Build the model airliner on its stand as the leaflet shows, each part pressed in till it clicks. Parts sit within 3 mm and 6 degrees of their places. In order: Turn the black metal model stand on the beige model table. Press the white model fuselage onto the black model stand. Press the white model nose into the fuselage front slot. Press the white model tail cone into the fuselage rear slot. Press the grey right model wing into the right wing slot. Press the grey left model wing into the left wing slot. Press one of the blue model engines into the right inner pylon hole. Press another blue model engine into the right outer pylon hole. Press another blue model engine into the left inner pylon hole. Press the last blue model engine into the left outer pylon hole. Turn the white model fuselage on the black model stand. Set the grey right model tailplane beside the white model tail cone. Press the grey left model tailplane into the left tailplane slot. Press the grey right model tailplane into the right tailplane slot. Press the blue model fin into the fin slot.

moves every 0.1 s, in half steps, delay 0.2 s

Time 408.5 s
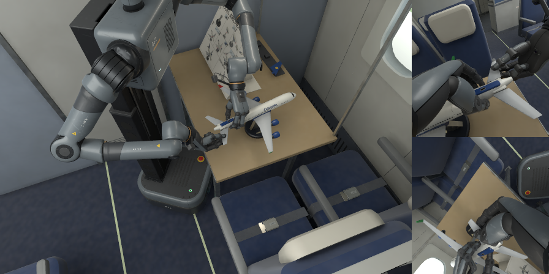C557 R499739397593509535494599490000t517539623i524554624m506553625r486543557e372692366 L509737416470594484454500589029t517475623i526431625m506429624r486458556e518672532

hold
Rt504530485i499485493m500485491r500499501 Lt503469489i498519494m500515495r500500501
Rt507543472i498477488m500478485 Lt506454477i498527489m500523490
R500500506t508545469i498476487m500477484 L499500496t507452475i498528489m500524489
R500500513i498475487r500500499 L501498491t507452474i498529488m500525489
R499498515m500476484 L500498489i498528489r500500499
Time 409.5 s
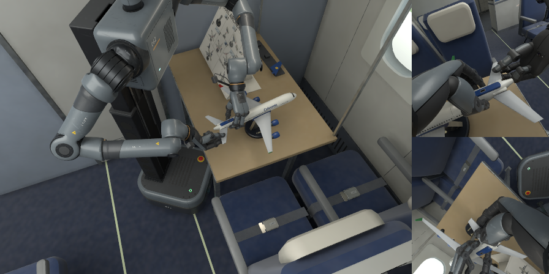C557 R498739398593509535495599489000t517541622i524554624m506553625r486542556e371692368 L509737416470594486454499589027t515479624i525437624m506434623r486458556e518672530

R504500522 L502498482
L502498482
R504500518 L501498485
R506500511 L501498491
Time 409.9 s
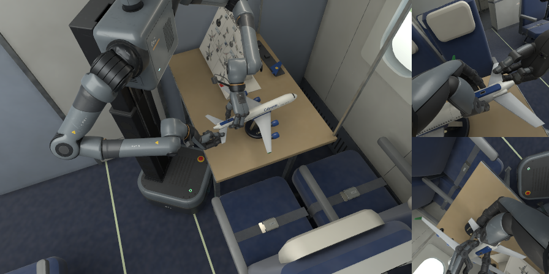C557 R498739399593509535495599488000t518541622i524554624m506553625r486542556e371693368 L509737415470594487454498589027t514482624i525440623m506437623r486458556e518672530

R508500504 L500498500
R508500497 L499498504
R506500493 L501498508
R505500492 L501500508t509448475i498525489m500522489
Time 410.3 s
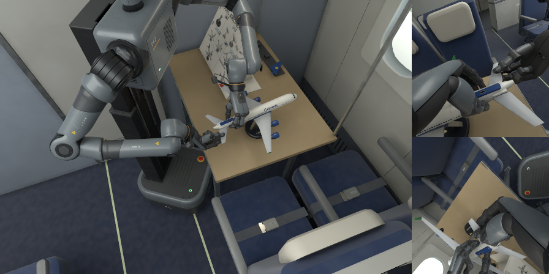C557 R498739398593509536495599489000t516540622i524554624m506553625r486542556e371692367 L509737416470594485454499589027t514478623i525436624m506433624r486458556e518672531

L500500506
R504500494 Lt508452476i498528487m500525487
hold
hold
